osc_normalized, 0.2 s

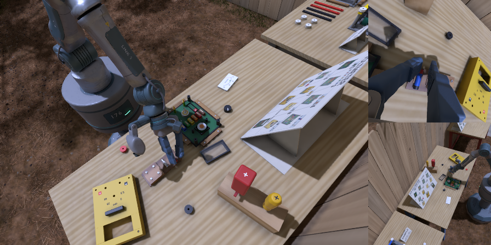R 611 45 52, 58 -22 -78, 4 -96 29, 18. Base. Camera 892 -25 697, -49 25 -84, 62 78 -13

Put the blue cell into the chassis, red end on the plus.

[-0.001, 0.001, -0.031, 0.000, 0.000, 0.000, 0.61, 0.000, 0.000, 0.000]
